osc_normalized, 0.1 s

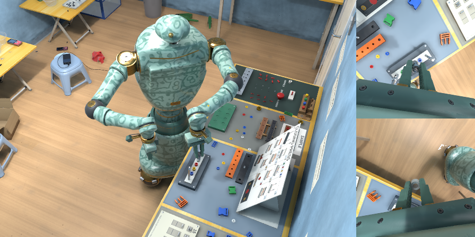R 531 -231 139, 0 -1 -100, -100 -7 0, 18. L 626 -15 191, 24 2 -97, 6 -100 -1, 16. Base. Camera 1547 -378 1479, -66 19 -73, 27 96 1

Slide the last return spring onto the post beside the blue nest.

[0.001, -0.002, -0.001, 0.000, 0.000, 0.000, 1.00, 0.034, -0.081, -0.005, -0.003, 0.002, -0.015, 1.00, 0.000, 0.000, 0.000]
